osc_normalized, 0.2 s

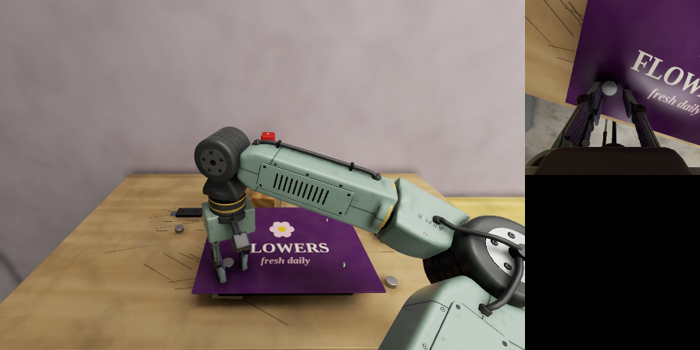R 590 56 84, 0 1 -100, 36 -93 -1, 34. Base. Camera 247 0 479, 88 -1 -48, -1 -100 0

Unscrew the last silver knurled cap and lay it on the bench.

[-0.031, 0.079, 0.006, 0.000, 0.000, 0.000, 0.45, 0.000, -0.001, -0.002]
